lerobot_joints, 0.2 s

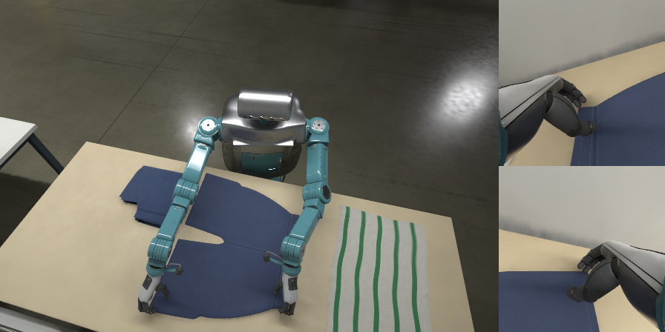R joints 85 17 -10 42 5 -69 42, 803 -381 850, 23 19 -95, 74 -67 5, 44, tips 15 18 124, 21 76 125, 4 76 125. L joints 90 -1 -45 43 25 -66 53, 793 53 852, 13 -26 -96, -96 -26 -6, 44, tips 15 -17 124, 21 -76 125, 4 -76 125. Torso joints 146. Base. Camera 1015 -61 1951, -60 0 -80, -1 100 1
{"right_j1.pos": 84.7, "right_j2.pos": 16.7, "right_j3.pos": -10.3, "right_j4.pos": 42.4, "right_j5.pos": 5.0, "right_j6.pos": -68.5, "right_j7.pos": 42.1, "right_grip.pos": 45, "right_thumb_x.pos": 15.2, "right_thumb_y.pos": 17.6, "right_thumb_z.pos": 124.1, "right_index_x.pos": 21.1, "right_index_y.pos": 76.4, "right_index_z.pos": 125.5, "right_middle_x.pos": 4.1, "right_middle_y.pos": 76.2, "right_middle_z.pos": 125.1, "left_j1.pos": 90.4, "left_j2.pos": -1.2, "left_j3.pos": -45.0, "left_j4.pos": 42.6, "left_j5.pos": 24.9, "left_j6.pos": -66.0, "left_j7.pos": 52.9, "left_grip.pos": 46, "left_thumb_x.pos": 14.6, "left_thumb_y.pos": -17.3, "left_thumb_z.pos": 124.1, "left_index_x.pos": 21.1, "left_index_y.pos": -76.4, "left_index_z.pos": 125.4, "left_middle_x.pos": 4.2, "left_middle_y.pos": -76.0, "left_middle_z.pos": 125.1, "t1.pos": 146.5, "forward.pos": 0.0, "left.pos": 0.0, "turn_left.pos": 0.0}

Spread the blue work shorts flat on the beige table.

{"right_j1.pos": 83.7, "right_j2.pos": 16.7, "right_j3.pos": -10.2, "right_j4.pos": 42.4, "right_j5.pos": 5.1, "right_j6.pos": -67.6, "right_j7.pos": 42.3, "right_grip.pos": 46, "right_thumb_x.pos": 15.4, "right_thumb_y.pos": 17.7, "right_thumb_z.pos": 124.2, "right_index_x.pos": 21.0, "right_index_y.pos": 76.5, "right_index_z.pos": 125.5, "right_middle_x.pos": 4.2, "right_middle_y.pos": 76.3, "right_middle_z.pos": 125.2, "left_j1.pos": 90.0, "left_j2.pos": -0.7, "left_j3.pos": -46.8, "left_j4.pos": 42.6, "left_j5.pos": 25.9, "left_j6.pos": -64.9, "left_j7.pos": 53.7, "left_grip.pos": 46, "left_thumb_x.pos": 14.6, "left_thumb_y.pos": -17.8, "left_thumb_z.pos": 124.2, "left_index_x.pos": 21.0, "left_index_y.pos": -76.6, "left_index_z.pos": 125.5, "left_middle_x.pos": 4.2, "left_middle_y.pos": -76.2, "left_middle_z.pos": 125.2, "t1.pos": 146.2, "forward.pos": 0.0, "left.pos": 0.0, "turn_left.pos": 0.0}
